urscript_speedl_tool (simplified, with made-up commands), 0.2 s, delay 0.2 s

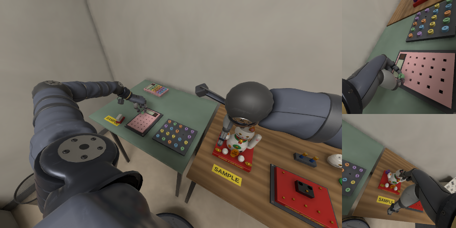R 195 331 258, 0 100 0, 67 0 74, 96, tips 15 -12 123, 21 106 124, 4 106 125, -13 107 122, -28 104 102. L -194 558 606, 3 100 1, -97 3 -24, 5, tips 15 -33 124, 16 -60 125, 7 -45 63, -10 -43 56, -22 -42 51. Base. Camera 601, 0 69 72, 100 0 0

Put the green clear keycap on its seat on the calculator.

right: speedl(in_tool([0.000, 0.000, 0.000, 0.00, 0.00, 0.00]), a=5)
right: rq_move(0)
right: set_thumb([0.000, 0.000, 0.000])
right: set_index([0.000, 0.000, 0.000])
right: set_middle([0.000, 0.000, 0.000])
right: set_ring([0.000, 0.000, 0.000])
right: set_little([0.000, 0.000, 0.000])
left: speedl(in_tool([0.000, 0.000, 0.007, 0.00, 0.00, 0.00]), a=5)
left: rq_move(255)
left: set_thumb([0.000, 0.000, 0.000])
left: set_index([0.000, 0.000, 0.000])
left: set_middle([0.000, 0.000, 0.000])
left: set_ring([0.000, 0.000, 0.000])
left: set_little([0.000, 0.000, 0.000])
set_base([0.000, 0.000, 0.00])
